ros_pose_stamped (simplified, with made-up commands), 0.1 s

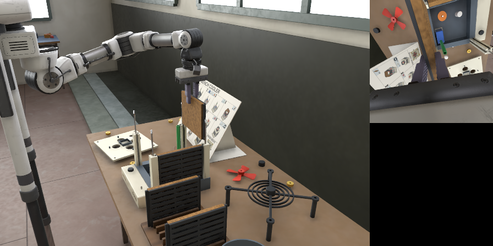R 726 -225 326, 0 0 -100, -100 1 0, 17. Base. Camera 231 -1260 725, 38 84 -40, 91 -42 -2
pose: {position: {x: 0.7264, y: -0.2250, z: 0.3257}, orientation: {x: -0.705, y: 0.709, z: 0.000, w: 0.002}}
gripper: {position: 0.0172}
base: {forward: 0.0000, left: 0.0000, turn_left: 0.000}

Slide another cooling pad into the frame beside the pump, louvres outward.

pose: {position: {x: 0.7261, y: -0.2252, z: 0.3251}, orientation: {x: -0.704, y: 0.710, z: 0.001, w: 0.002}}
gripper: {position: 0.0081}
base: {forward: 0.0001, left: -0.0001, turn_left: 0.000}
